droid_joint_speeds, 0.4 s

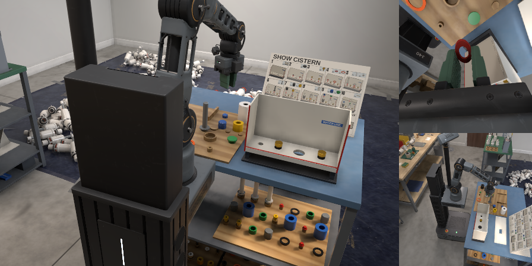R joints 9 4 113 0 63 -68, 430 -57 251, 0 0 -100, 85 -52 0, 20. Torso joints 483. Base. Camera -730 -365 701, 83 29 -48, 35 -94 3

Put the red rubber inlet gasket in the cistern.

[0.60, 0.01, -0.05, -0.01, 0.05, -1.28, 0.82, 0.000, 0.000, 0.000, 0.000]
